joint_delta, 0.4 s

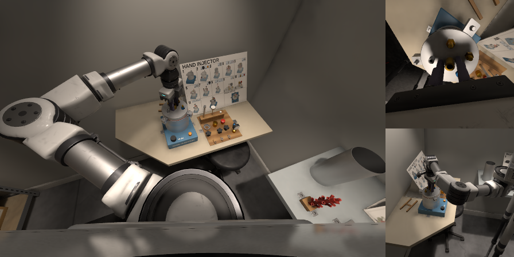R joints -67 103 87 112 76 88 72, 687 80 182, 0 0 -100, 89 -46 0, 27. Torso joints 647. Base. Head -1 55. Camera 242 -1 624, 57 -1 -82, -2 -100 0

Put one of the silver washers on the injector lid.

R509529458493458534511500 B500500500 E500500
